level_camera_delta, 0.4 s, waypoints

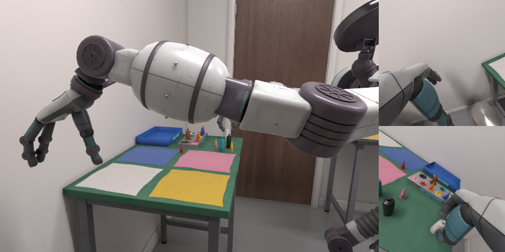R 237 338 1491, 0 100 0, -97 0 25, 36, tips 22 30 153, 30 86 154, 6 87 155. L -288 197 559, 0 100 0, 100 0 -5, 119, tips 21 13 152, 30 -130 154, 6 -130 154. Base. Camera 413, 0 21 98, 100 0 0

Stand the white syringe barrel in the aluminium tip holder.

R500513500500500500499t500500500i500500500m500500500 L500500500 B500500500
